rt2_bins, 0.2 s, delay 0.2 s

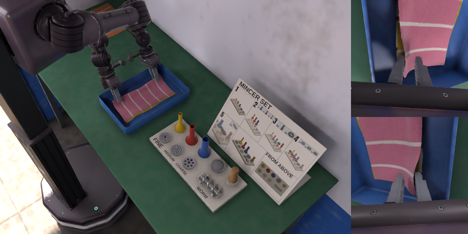R 471 -178 42, -9 -42 -91, 19 89 -42, 18. L 261 -133 42, -9 -41 -91, -19 -89 42, 18. Base. Camera -332 -1014 1267, 45 40 -80, 65 -76 -1

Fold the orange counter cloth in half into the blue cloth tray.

0 129 133 139 128 128 128 213 129 133 138 128 128 128 213 128 128 128
